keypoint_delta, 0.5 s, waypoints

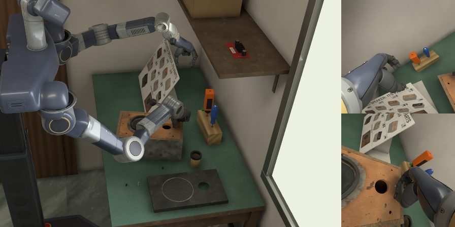R 104 1273 1516, 1 100 3, 39 -4 92, 0, tips 17 38 106, 19 52 108, 7 45 63, -10 43 56, -22 42 51. L 127 1062 1717, 0 100 0, -98 0 -21, 52, tips 15 -13 125, 24 -80 125, 6 -80 126, -10 -40 66, -21 -39 59. Base. Camera 1415, 4 62 78, 100 -6 0

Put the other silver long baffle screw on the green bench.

R458468438498501500504501497t500505498i501494496m500499500r500500500l500500500 L500500500495500499504500501t500500500i500500500m500499500r500500500l500500500 B500500500
